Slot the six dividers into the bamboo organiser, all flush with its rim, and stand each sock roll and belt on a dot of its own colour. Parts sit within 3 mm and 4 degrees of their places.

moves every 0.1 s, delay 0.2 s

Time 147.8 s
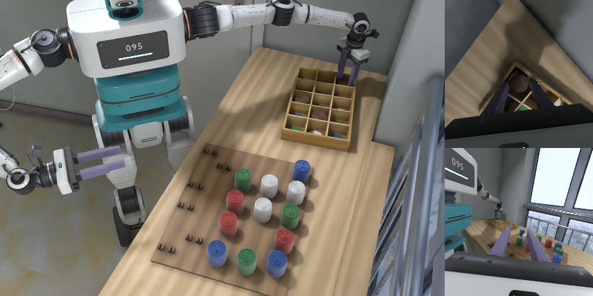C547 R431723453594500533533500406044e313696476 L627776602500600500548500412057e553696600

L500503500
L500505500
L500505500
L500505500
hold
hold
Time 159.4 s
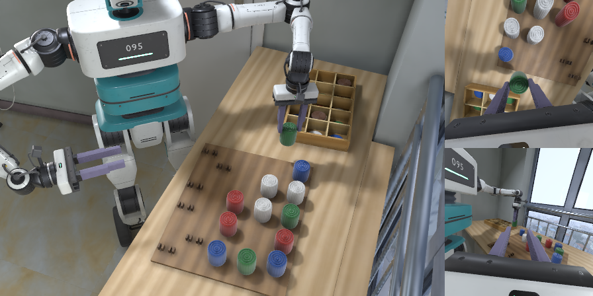C547 R431723453594500533533500406044e313696476 L558749506499600500400499490052e562682579

L542500533501499500500
L542500533e491509519
L542500533501499499500e492509516
L542500532e494507511
L542501533501499499500
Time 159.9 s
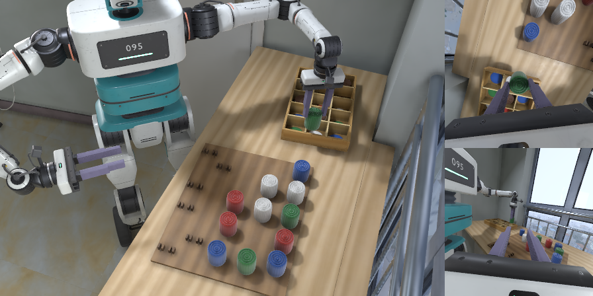C547 R431723453594500533533500406044e313696476 L584749526499600499401499488052e556688596

L542502533500498499500
L542504532
L538507529
L527512521
L516515511
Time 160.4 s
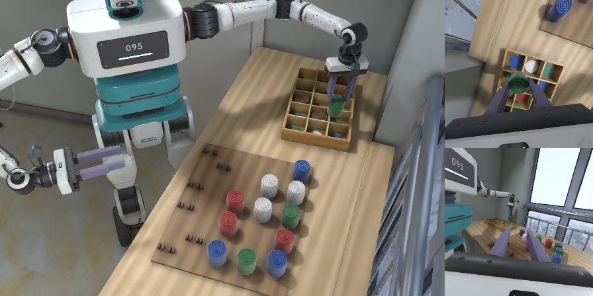C547 R431723453594500533533500406044e313696476 L605750542499600499401499486052e555689599

L508511504
hold
hold
hold
L501509500
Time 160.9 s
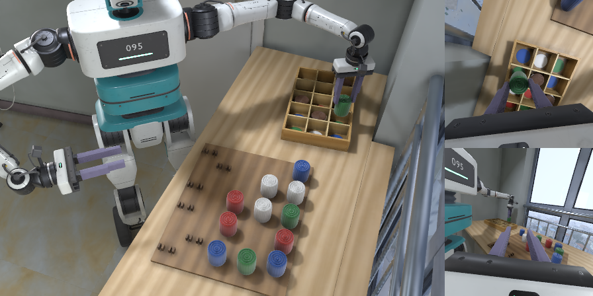C547 R431723453594500533533500406044e313696476 L611755547500600500401500487052e555688598

L501518500e501503498
L501524500e501502498
L501527499e502500497
L500526500e502502496
L500522500e501500498
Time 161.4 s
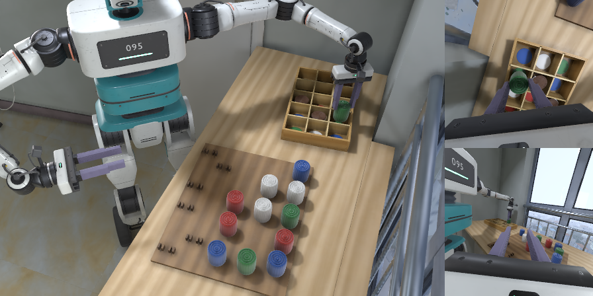C547 R431723453594500533533500406044e313696476 L611764547500600500401500486052e556689597

L500516500e501499498
L499511501
L500504499
hold
hold
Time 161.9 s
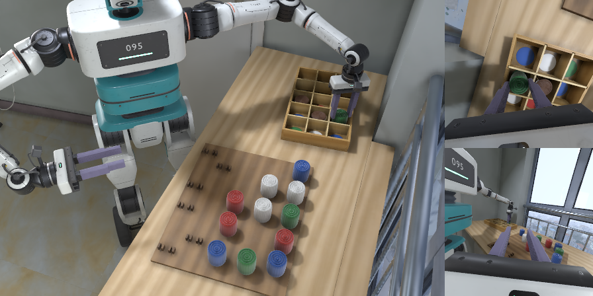C547 R431723453594500533533500406044e313696476 L611773547500600500401500486052e556689596

L500500500500499500515
hold
hold
hold
hold
hold
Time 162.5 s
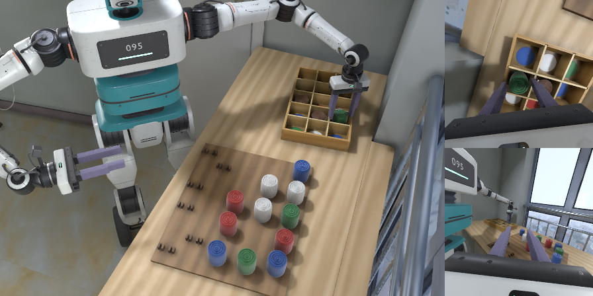C547 R431723453594500533533500406044e313696476 L611773547500600500401500486067e556689596

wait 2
L500489500
L498478498
L489473488
L478474476
L470482467500499500500
L466492462500498501500
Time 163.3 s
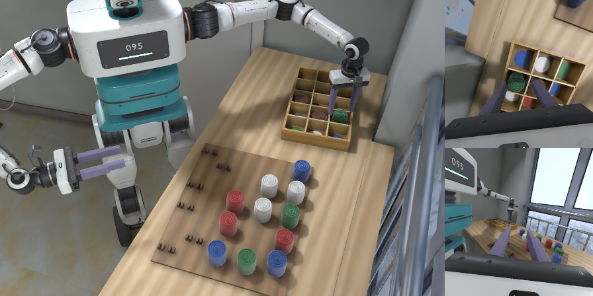C547 R431723453594500533533500406044e313696476 L608764543500600499401500486067e556689597

L464498460e507499485
L463500459500499501500
L464499459500498500500
L463500460
L463501460500499501500
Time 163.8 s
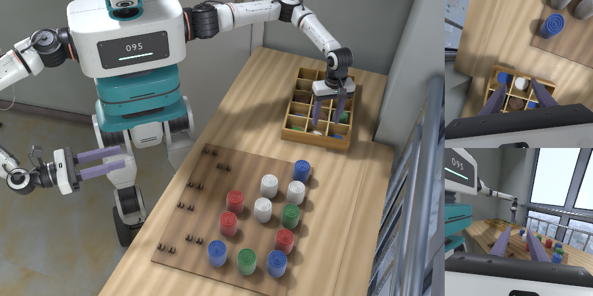C547 R431723453594500533533500406044e313696476 L589760522500600500401500483067e558687592

L464500460499499501500
L464500460499499501500
L463499460500498500500
L464500460
L464500460499499500500e502490460
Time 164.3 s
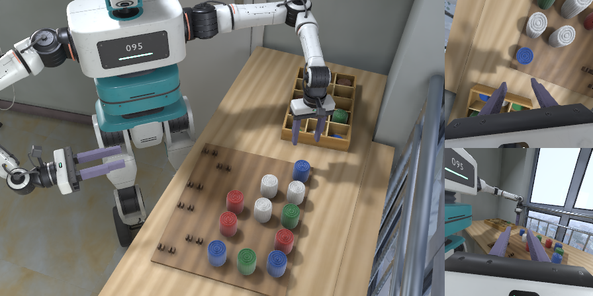C547 R431723453594500533533500406044e313696476 L568761500500600500402500480067e563682576

L464500460499499501500e499487456
L464500460499499501500e496489454
L465502461499498500500e494495456
L467506464e492498459
L475510472
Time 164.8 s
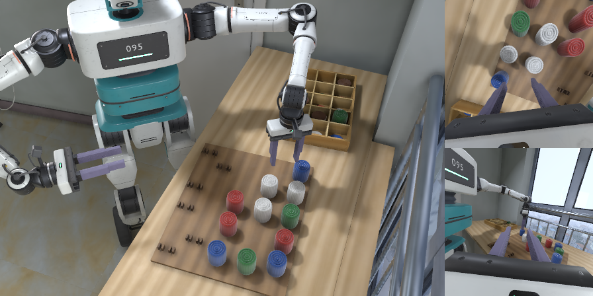C547 R431723453594500533533500406044e313696476 L548761478500600500403500478067e563676552

L484512482
L493508491
hold
L500500500
hold
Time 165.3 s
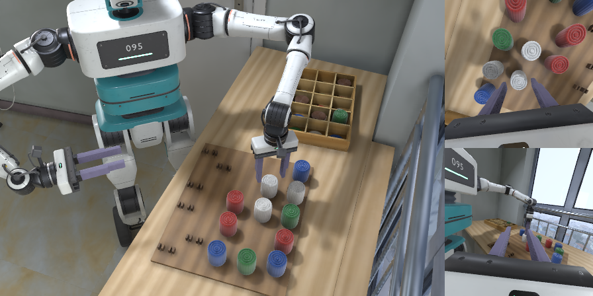C547 R431723453594500533533500406044e313696476 L538765467500600500403500477067e560677536

L500501500500499500500
L500507502
L500514503
L500517502
L500515500
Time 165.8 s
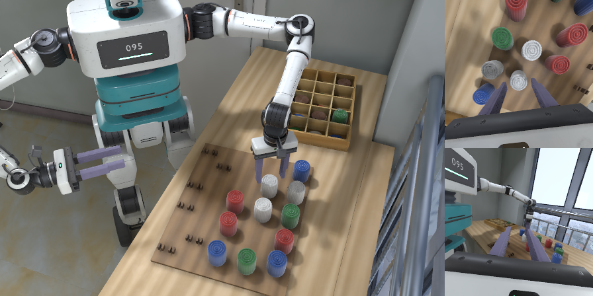C547 R431723453594500533533500406044e313696476 L538767468500600500403500476067e560677536

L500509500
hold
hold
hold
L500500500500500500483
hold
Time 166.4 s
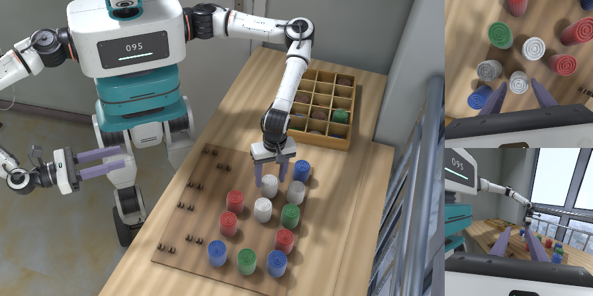C547 R431723453594500533533500406044e313696476 L538773468500600500403500476067e560679536

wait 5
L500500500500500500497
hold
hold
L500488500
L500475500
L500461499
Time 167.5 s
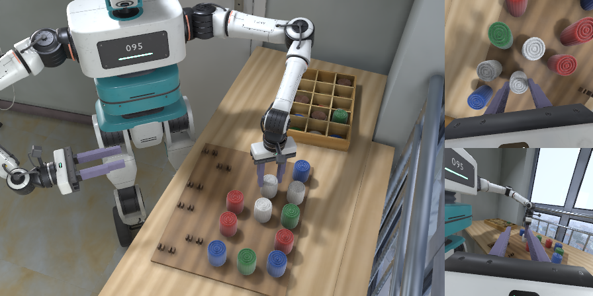C547 R431723453594500533533500406044e313696476 L538773468500600500403500476052e560680536

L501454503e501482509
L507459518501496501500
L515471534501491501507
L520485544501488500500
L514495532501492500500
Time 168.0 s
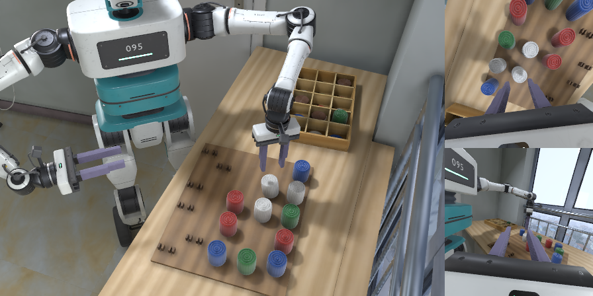C547 R431723453594500533533500406044e313696476 L540753471500600499404500474050e561673542

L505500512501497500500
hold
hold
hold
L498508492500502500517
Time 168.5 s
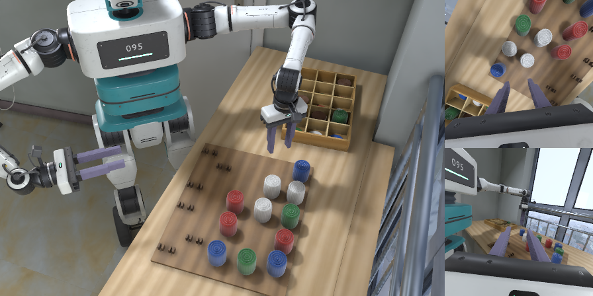C547 R431723453594500533533500406044e313696476 L545749483500600500407500463050e564674556

L495518483500504500500
L493527474500506500500
L492532470500507500500
L492528473499506500500
L494521480499504500500
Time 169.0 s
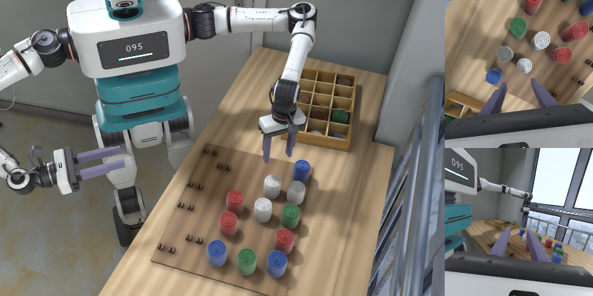C547 R431723453594500533533500406044e313696476 L543756477500600500405500468067e563675548

L497511489499502500500
hold
hold
hold
hold
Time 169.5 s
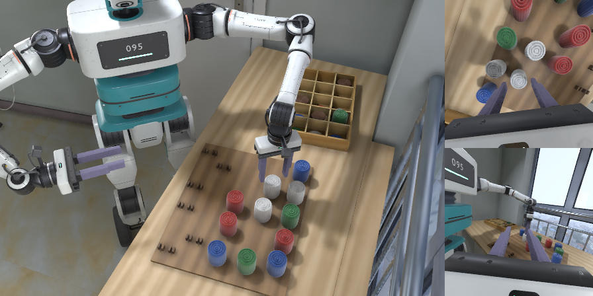C547 R431723453594500533533500406044e313696476 L541766468500600500403500474067e560677537

L500508499
L500515499
L500517499
L500514499
L500508500
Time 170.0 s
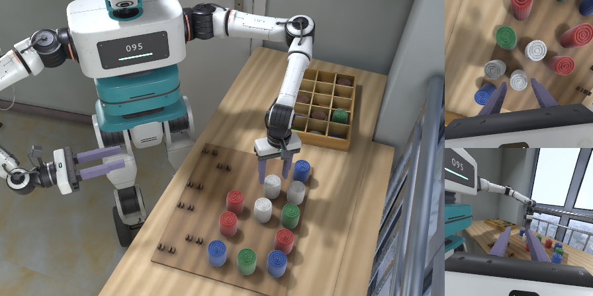C547 R431723453594500533533500406044e313696476 L541769468500600500403500474067e560679537

hold
hold
L500500500500500500483
hold
hold
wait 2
